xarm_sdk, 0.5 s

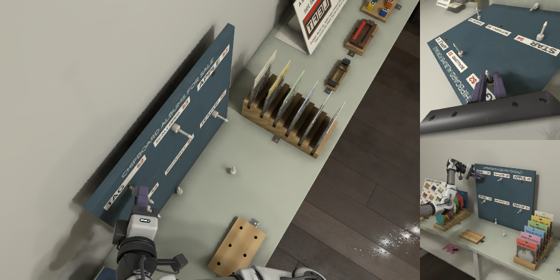R 968 108 389, 66 -58 -47, -9 56 -82, 16. Base. Camera 736 147 1162, 26 -27 -93, -73 -68 0
arm.set_servo_cartesian([968.2, 108.1, 389.1, -120.0, 18.7, -141.7])
arm.set_gripper_position(127)
base.move(0.0, 0.0, 0.0)

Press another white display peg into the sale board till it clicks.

arm.set_servo_cartesian([985.4, 110.7, 389.7, -120.0, 18.8, -141.6])
arm.set_gripper_position(3)
base.move(-0.1, 0.0, 0.0)
